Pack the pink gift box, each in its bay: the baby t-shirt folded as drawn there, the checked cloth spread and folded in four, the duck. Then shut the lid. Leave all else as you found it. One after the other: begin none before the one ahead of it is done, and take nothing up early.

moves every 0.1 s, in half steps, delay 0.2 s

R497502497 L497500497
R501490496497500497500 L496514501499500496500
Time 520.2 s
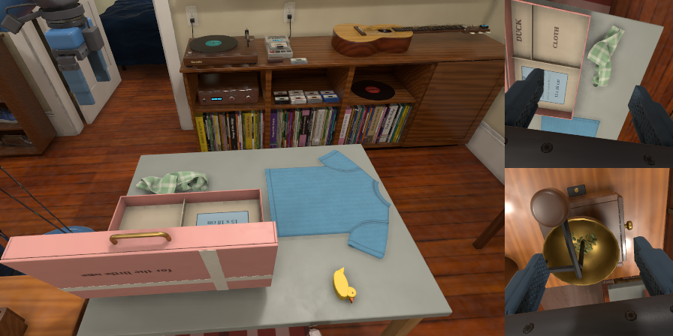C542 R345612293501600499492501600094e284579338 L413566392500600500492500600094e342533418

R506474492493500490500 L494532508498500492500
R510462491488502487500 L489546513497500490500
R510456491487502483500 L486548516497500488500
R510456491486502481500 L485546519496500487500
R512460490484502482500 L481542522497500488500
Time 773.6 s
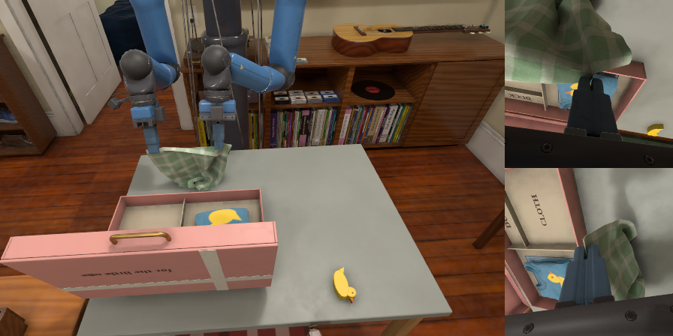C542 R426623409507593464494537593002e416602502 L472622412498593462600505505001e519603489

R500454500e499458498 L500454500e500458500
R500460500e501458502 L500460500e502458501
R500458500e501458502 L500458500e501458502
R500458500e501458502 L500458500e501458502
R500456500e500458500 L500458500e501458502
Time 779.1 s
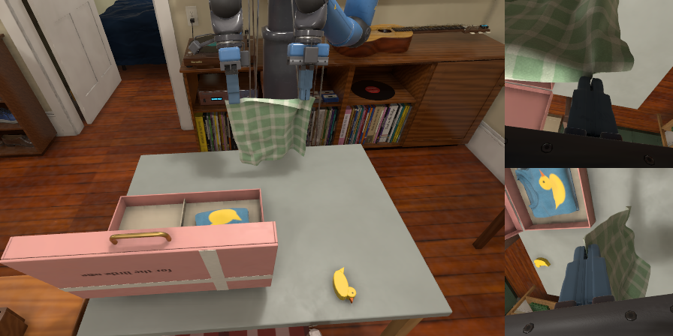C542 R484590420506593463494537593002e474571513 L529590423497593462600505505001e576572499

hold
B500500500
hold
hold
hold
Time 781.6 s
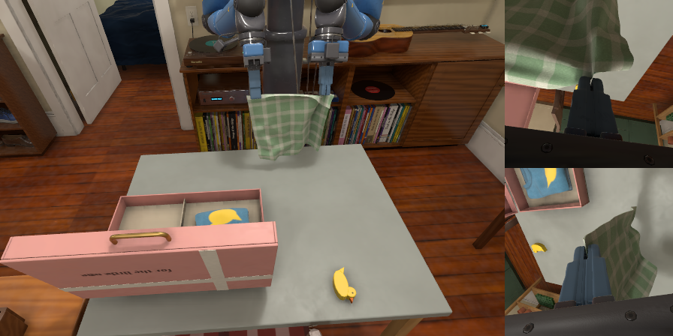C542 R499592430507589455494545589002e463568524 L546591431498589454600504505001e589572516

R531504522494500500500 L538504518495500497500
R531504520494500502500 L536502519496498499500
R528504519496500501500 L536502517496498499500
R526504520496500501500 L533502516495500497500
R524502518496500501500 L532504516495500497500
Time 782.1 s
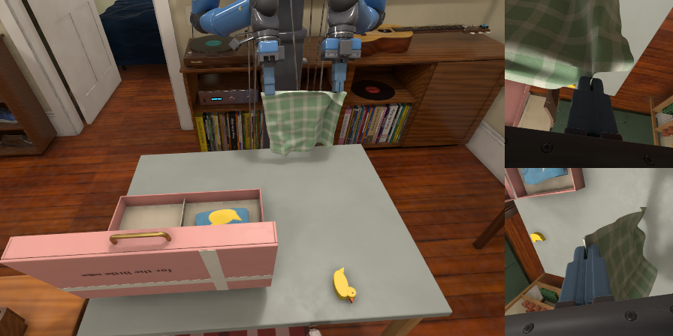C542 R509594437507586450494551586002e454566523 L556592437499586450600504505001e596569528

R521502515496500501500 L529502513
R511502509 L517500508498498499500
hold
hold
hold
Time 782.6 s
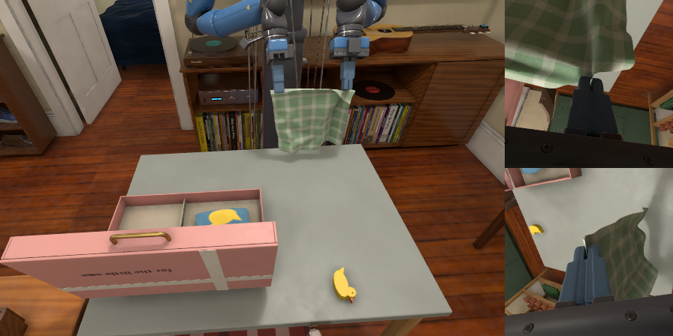C542 R515594440508585447494553584002e449566518 L562592440500585447600504505001e600565538

hold
hold
hold
hold
hold
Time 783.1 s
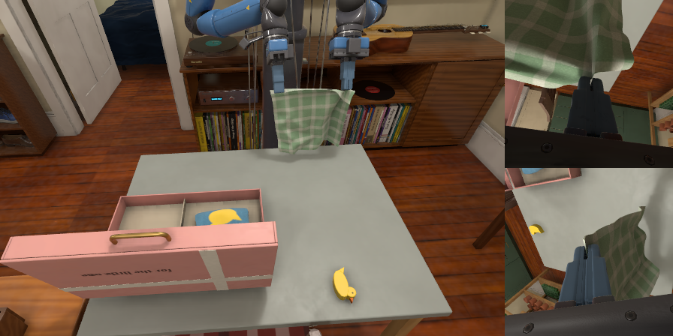C542 R515594440508585447494553585002e449566518 L562592440500585447600504505001e600565538

hold
hold
hold
hold
hold
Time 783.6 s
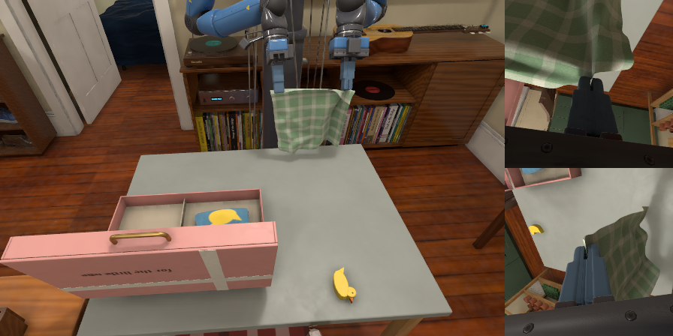C542 R515594440508585447494553585002e449566518 L562592440500585447600504505001e600565538

hold
hold
hold
hold
hold
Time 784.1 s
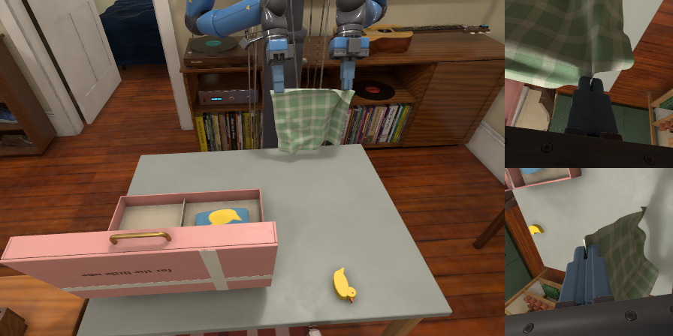C542 R515594440508585447494553585002e449566518 L562592440500585447600504505001e600565538

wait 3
R496504499 L504504499
R496516499e499514502 L504516499e498514501
R496532499e499532502 L502532499e500532500
R496542499e499540502 L502544501e500542500
R496544499e499540502 L502544499e500542500
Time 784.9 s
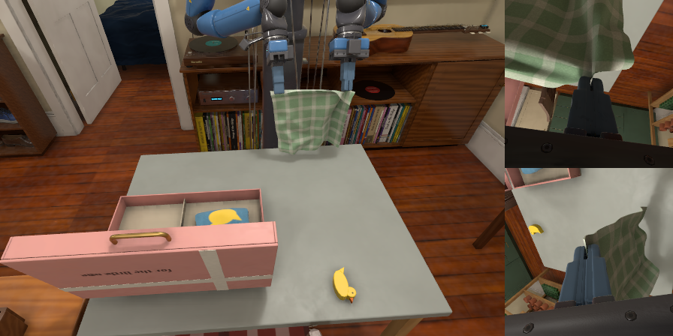C542 R515596440508585447494553585002e449567518 L562594440500585447600504505001e600566538

R494536502e500540500 L502536499e498542499
R494522502e500528500 L502522499e497530497
hold
hold
hold
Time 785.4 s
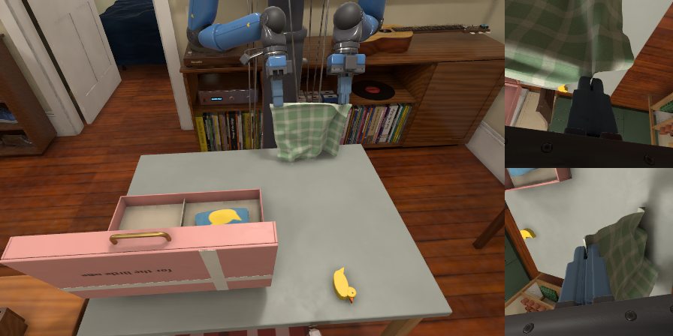C542 R514605440508585447494553585002e449578518 L562603440500585447600504505001e600576538

hold
hold
hold
hold
hold
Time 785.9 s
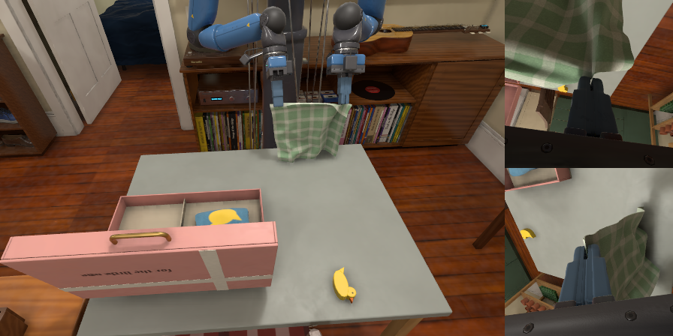C542 R515605440508585447494553585002e449577518 L562603440500585447600504505001e600576538

hold
hold
hold
R495506491 L502506491501500498500
R497510482502500501500 L501510483503500497500
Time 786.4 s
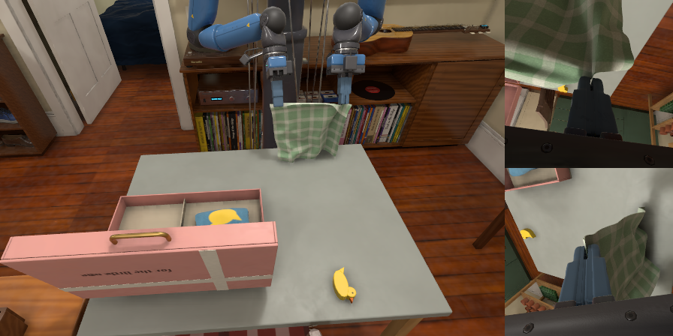C542 R514605440508585447494553585002e449577518 L562603440500585447600504505001e600576538

R498510478505500503500 L500512479506500498500
R498512478505502503500 L500514477
R498514478504502501500 L500516479504498499500
R498514478504500501500 L500516479506498498500
R498516478505500503500 L502518477506500498500
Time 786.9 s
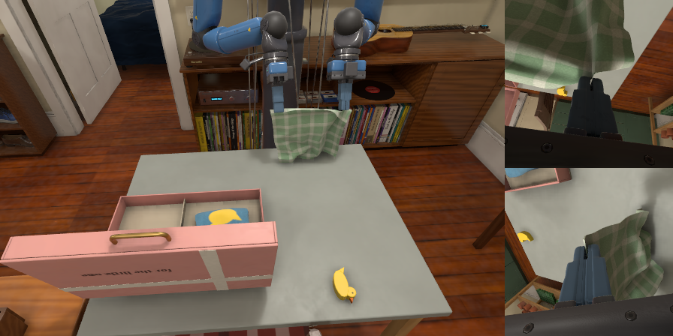C542 R515608436507586450494550586002e454579518 L562606435500586449600503505001e596578534

R498516478505500503500 L501518475504500499500
R499518475504500501500 L502518477504500499500
R499518475504502501500 L502520477506500498500
R497520476504500501500 L502522477
R497522476504500501500 L501522475504500501500
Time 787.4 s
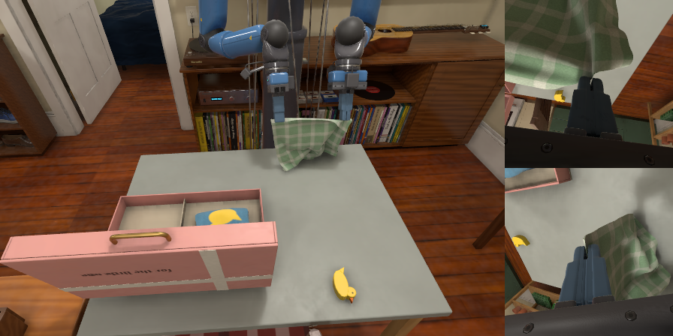C542 R515612430507588454493547588002e460581516 L562611430500588453600502505001e592580529

R499522475504500501500 L501524475506500500500
R499522475505500503500 L503524474
R499524475505500503500 L501524475504500501500
R499526475504500501500 L501526475506500500500
R499526473506502500500 L503526474506498498500
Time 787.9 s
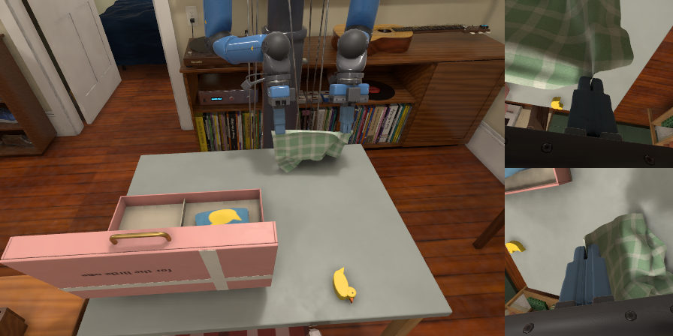C542 R515618423506590457493543590002e465582512 L562618423500590457600503506001e588582523

R499526473506500500500 L503526474506500498500
R497526474504500501500 L501526475504500501500
R497526476505500503500 L501526475504500501500
R499526475507500502500 L503526474506500500500
R499526475508500500500 L503528474508500500500
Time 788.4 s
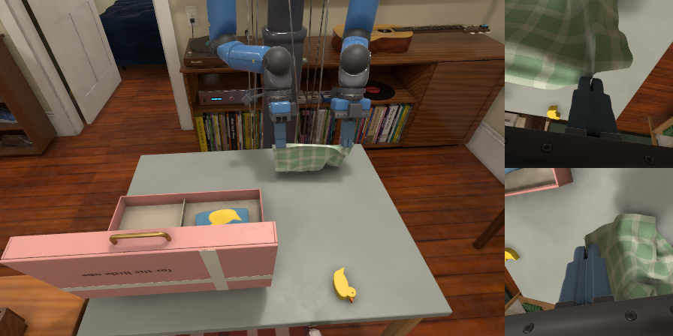C542 R516626416506592462493539592002e470583507 L563625416500592462600503506001e585583515

R499526475508500500500 L501528475508500500500
R497528476507500502500 L501528475506500500500
R497528476507502502500 L503526474506498500500
R497528476507502502500 L503526474506498500500
R499526475507500502500 L502528477506500500500
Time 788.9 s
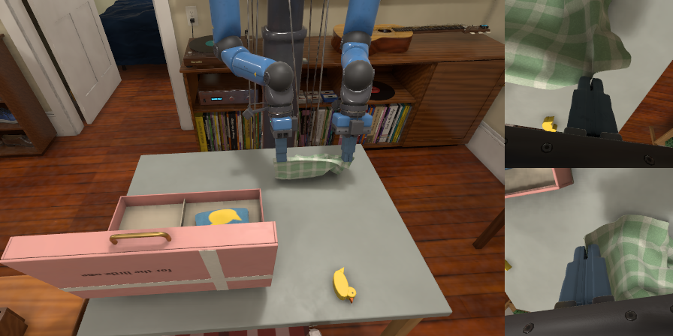C542 R516633410506595468493532594002e474583500 L563633410499595468600503506001e582583507

R499526475509500502500 L502528477508500500500
R497526476508500500500 L501526475508500500500
R497526476506500500500 L501526475506500498500
R497526476507500502500 L502526477506500498500
R498526478509500502500 L504524476506500500500
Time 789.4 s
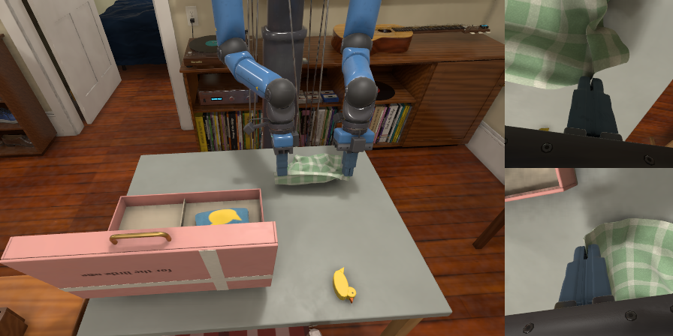C542 R517641404505596474493526596002e478583491 L563640403499597474600503506001e580583497

R500524477506500500500 L504524476506500500500
R499522475506500500500 L502524477506500500500
R497522476507500502500 L501522475506500500500
R497522476507500502500 L501520475506500500500
R498522478508500500500 L502520477508500500500
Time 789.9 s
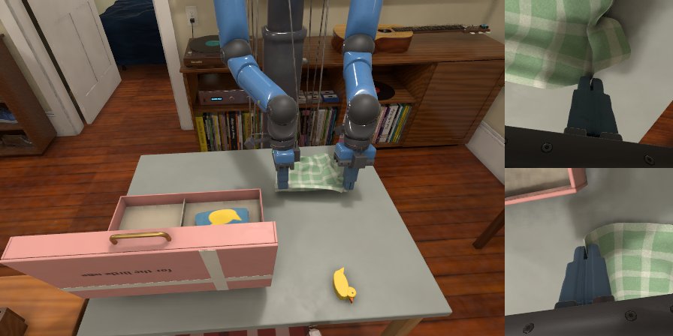C542 R517647397505598480493520598002e482582483 L564647397499598480600503506001e579581488

R498520478508500500500 L504520476506500500500
R498518478506500500500 L504518476506500500500
R498516478506500500500 L502518479506500500500
R498516478507500502500 L502516479506500498500
R496516478 L502516479504500499500
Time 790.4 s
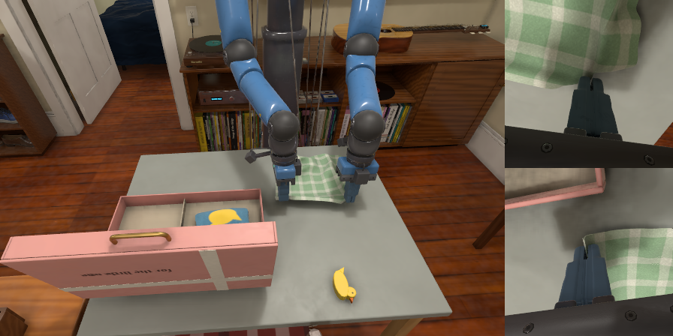C542 R518653392504599486493514599002e485579473 L564653391498599486600503507001e578578477

R497514480504502501500 L502514479504498501500
R497512480506502500500 L501512481506498500500
R497512480506500500500 L503510481
R497510482504500501500 L503510482504500499500
R497504488 L501506489
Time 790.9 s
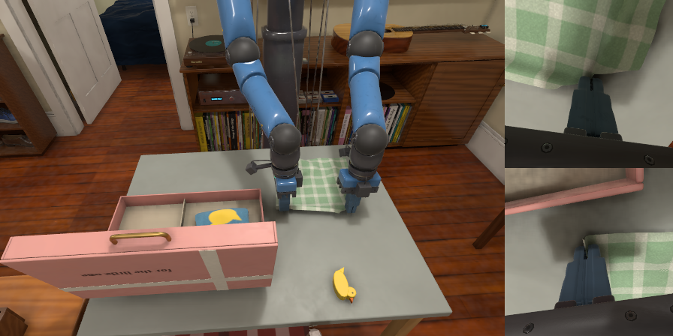C542 R518657386504600491493509599002e488575463 L565657385498600491600503507001e577573466

R496500495502500501500
L501498502500500500500
hold
hold
hold
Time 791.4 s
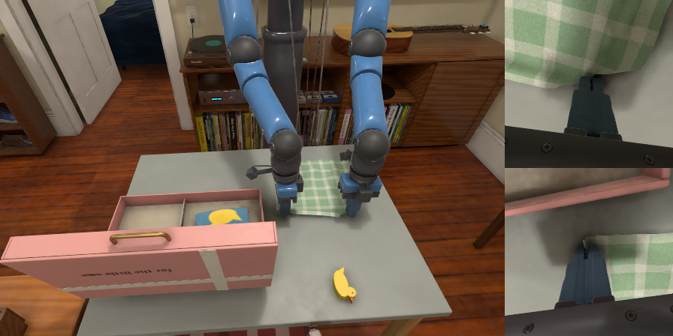C542 R518659384503600493493507599002e490573459 L565659383498600493600503507001e576571461

hold
R496498501
Re497512505 L500498500e501512504
Re496522507 Le502524508
R496498499e496530507 Le501530510
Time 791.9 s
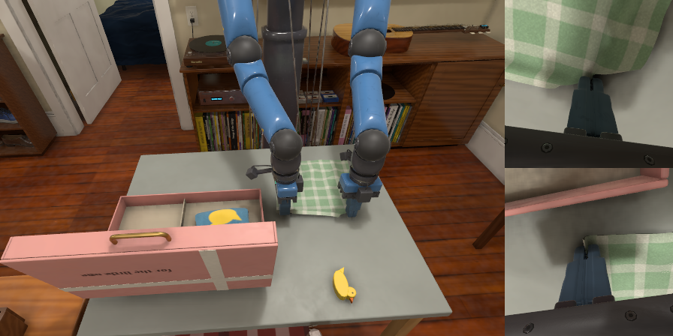C542 R518658384503600493493507599002e490573459 L565659383498600493600503507001e576571461

Re496532507 L502496499e501534510
Re496538507 Le501540512
Re496542507 Le501542512
Re496542507 Le501544510
Re498544507 Le500544508
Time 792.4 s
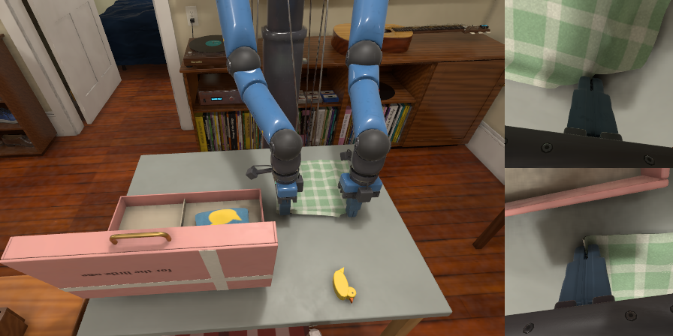C542 R518659384504600493493507599002e489581461 L565659383498600493600503507001e577579464

Re497544505 Le500544506
Re499542502 Le501544504
Re498540501 L500498500e501542504
Re498538501 Le501538502
Re500532500 Le500532500
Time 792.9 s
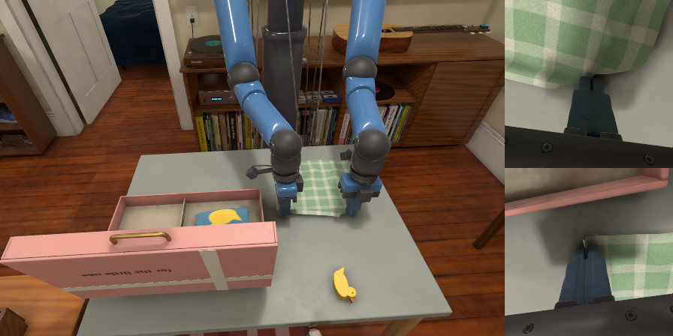C542 R518659384504600493493507599002e488593463 L565659383498600493600503507001e577591466

Re499526498 Le500526500
R496500499e499520498 L501500502e500522500
Re499516498 Le500516500
hold
hold
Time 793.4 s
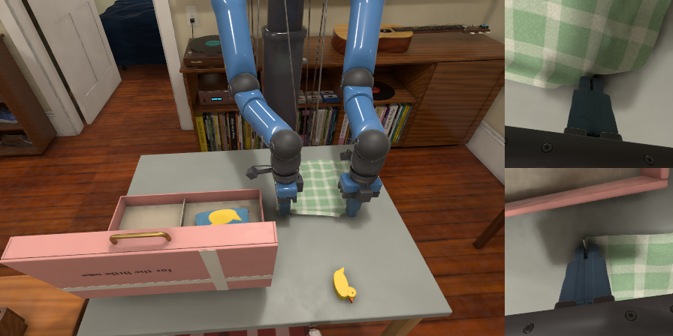C542 R518659384503600493493507599002e488602463 L565659383498600493600503507001e577600466

hold
hold
R498498494500500500500 L500496494
R499496488 L501494489
R500494484498500501500 L502494485498500499500
R501494481 L502496485
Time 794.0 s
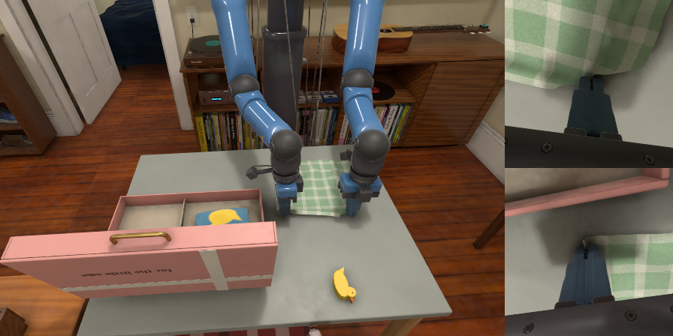C542 R518659384504600493493507599002e488602463 L565658383498600493600503507001e577601466

R501494481498500501500 L500496485498502501500
R501494481 L500494485496502501500
R501496481498500499500 L501494483
R501498481 L501496483498500499500
R502498479 L501498483498500499500
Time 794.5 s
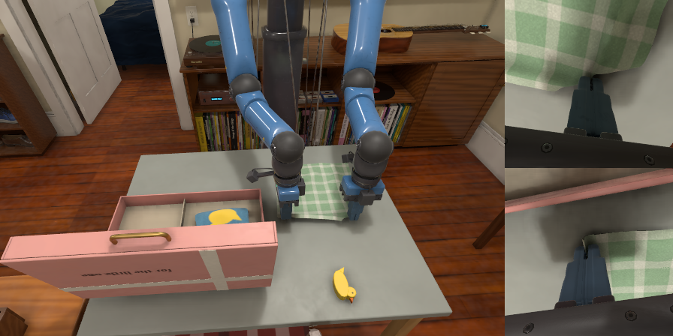C542 R519657379504600491493509599002e489601459 L565657379497600491600503506001e577599463

R502498477498500501500 L501500481
R502498479 L502500479498500501500
R502500479 L501500481
R502500477 L501500483
R500500477 L501500481
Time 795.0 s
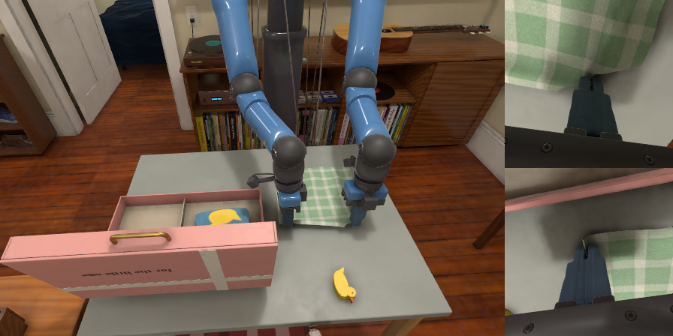C542 R519657373504599490493511599002e491598454 L566657373498599489600503506001e577597459

R500500477498500499500 L503500481
R502500477 L503500481498500501500
R502500479 L501500481
R502500479 L501500481
R500500479 L501500483
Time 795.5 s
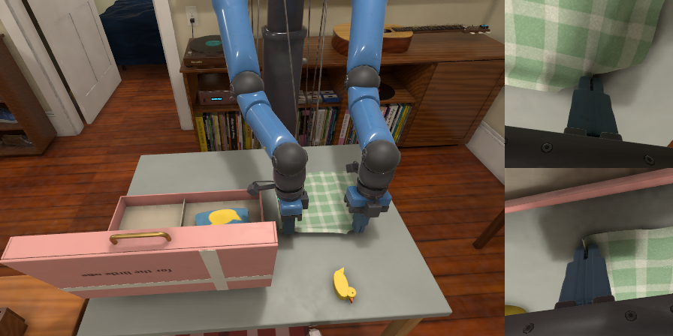C542 R520657367505599489493512599002e492594449 L566657369498599489600503506001e576594454

R501502481 L501502483
R501502481 L501502483
R501502481 L502502485
R501502481501500502500 L502502485
R500502485502500501500 L501502487502500499500
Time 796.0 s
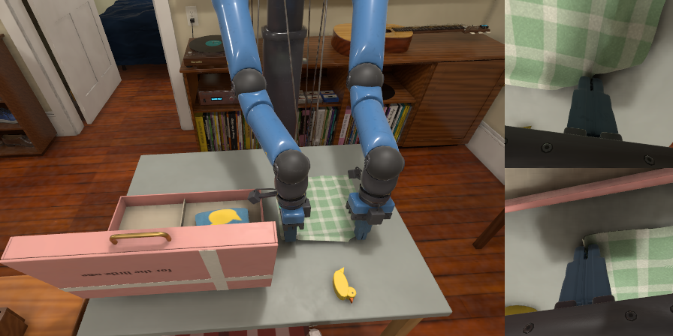C542 R520658361505599489493512599002e493590443 L566658364497599488600503506001e576590449

R500502485 L501502487
R501502487 L501502489
R500500494
hold
hold
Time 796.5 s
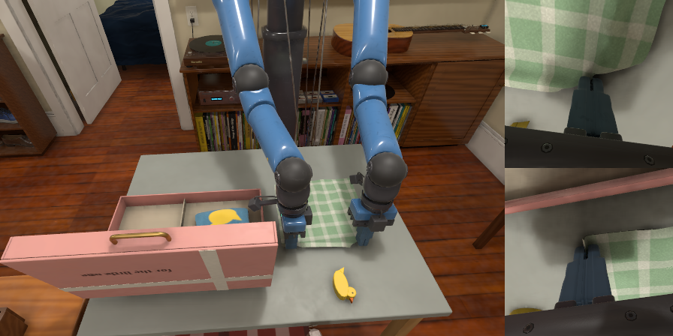C542 R520659356504599490493510599002e494584437 L567658359498599489600503506001e576585444

L500500500
hold
hold
hold
R499500498502500499510 L502498501502500499510
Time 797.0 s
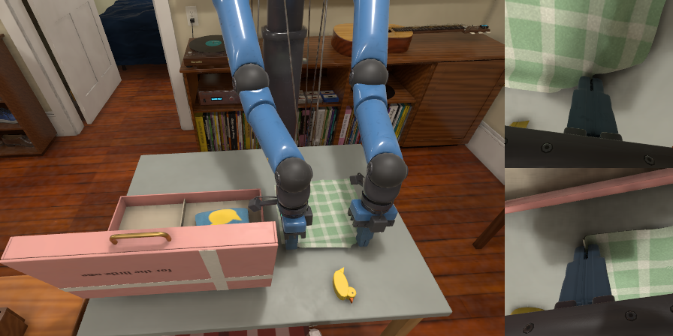C542 R520658356504599490493511599002e495584437 L567659359498599489600503506001e576585444

R501500496502500501512 L506500500502498499513
R500500492 L508500500
R500500492502500501520 L509500502501500502522
R500498492 L511500501
R498498492502500501528 L513500503502500499530
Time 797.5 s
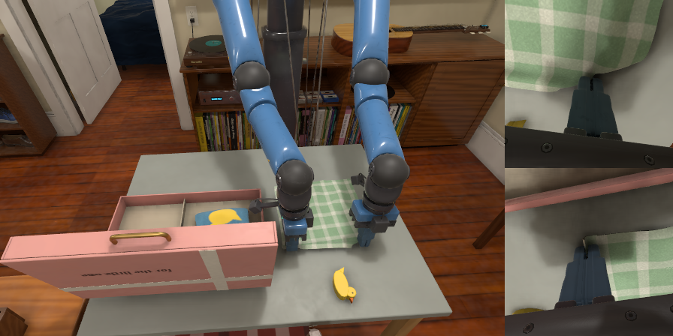C542 R521659355504600491493509599002e495582435 L567658359497599490600503507001e576584443

R500500492 L509500502
R502500491501500502509 L508500500502500499525
R500500494502500501500 L508500500
R501498496 L506496500
R501494496 L505484503500506500500
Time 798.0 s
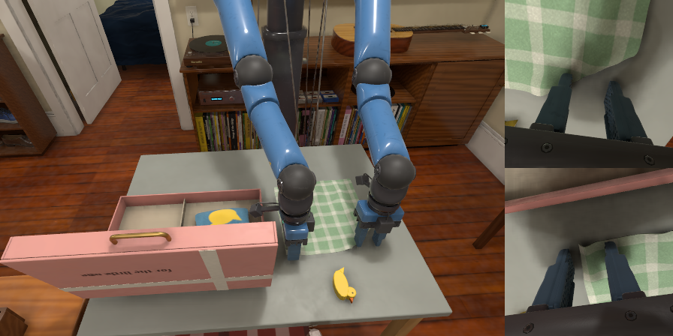C542 R521659353502600493493507599036e497575430 L570659359497600491600504507038e578584443

R500488500 L505468503499514498500
R501484502501500502500 L504462501499518496500
R501484502 L504464501501518496500
R499480498 L502476501501520496500
R498482501 L502488499499522498500
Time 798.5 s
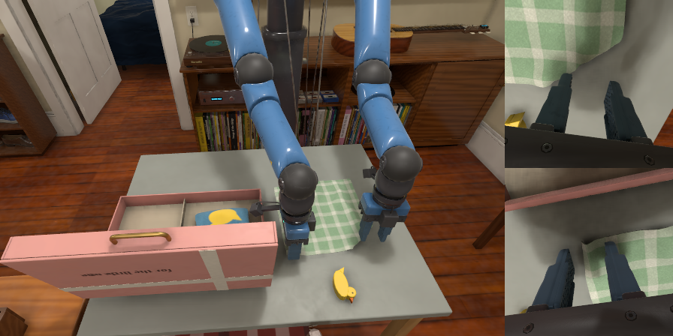C542 R521656352502600494493506600036e497574429 L572652359498600491600502496038e578585444

R500482500499500502500 L501494502501522498500
R501482502 L501496502501524498500
R500484500 L500496500499524498500
R500486500 L502496499499524498500
R500490500 L501496502499526498500
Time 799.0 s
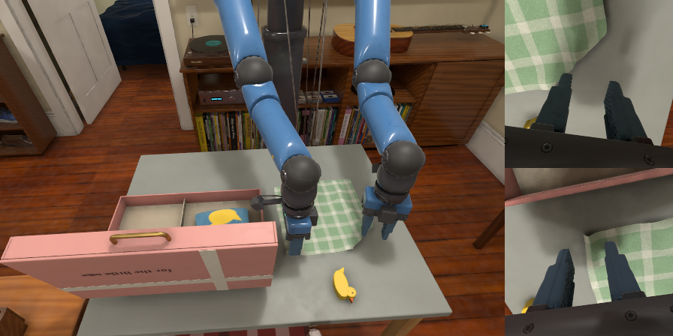C542 R521651352501600493493507599036e497576431 L572649360499600492597499475038e578585444

R499496502 L501496502501526498497
L501498502501526498500
R499498502 L501496502499528498500
R501498504 L501496502499528498500
R501498504 L501498502501528498500
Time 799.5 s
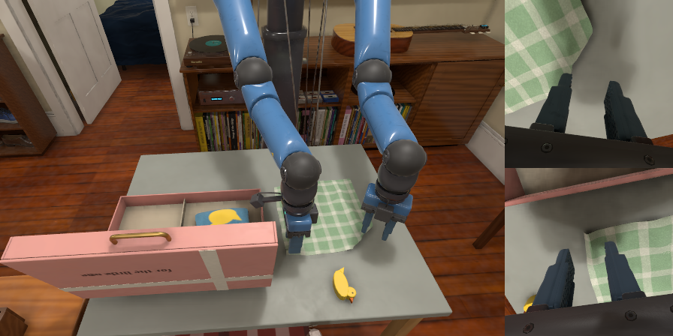C542 R521650352500600493493507600036e496577431 L572649360499600493588497452038e578585444

R499498504 L501498502501528498500
R499496504502500499497 L501496502501528498500
L501496502499528498500
R501496502 L501498502499528498500
R499496504 L501500504501526498500
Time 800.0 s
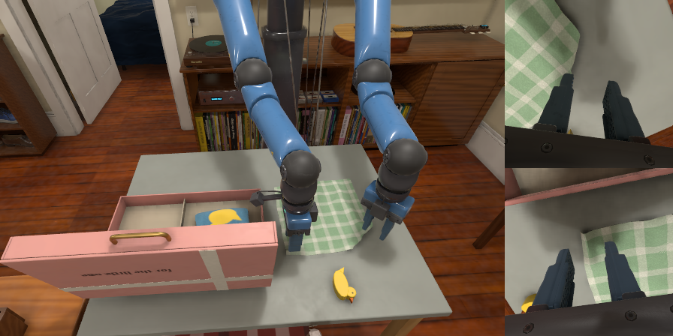C542 R521649353501600494493506600036e496579432 L573648360499600494571496430035e578585444

L501498502501526498497
R499498504 L499498502499528498500
R499498504 L499498502499526498500
R499498504 L499498504502526499500
R501496504 L501498502502526499500
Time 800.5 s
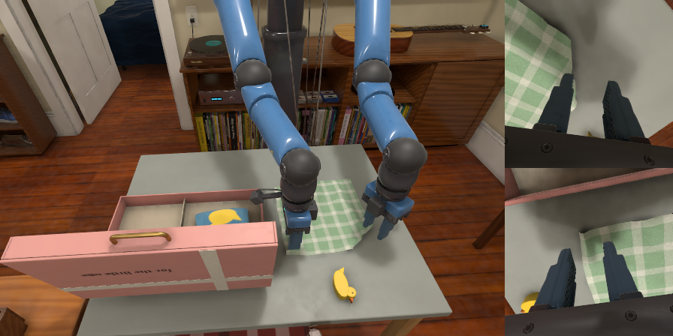C542 R521648354501600494493506600033e496579433 L573648361499600494551495414035e578585444

R501496504 L501500502499524498500
R501498504501500502497 L501500502499524498500
R499498504502500501497 L499498504499522498500
L501498504499522498500
R499496502 L499500502501520498500
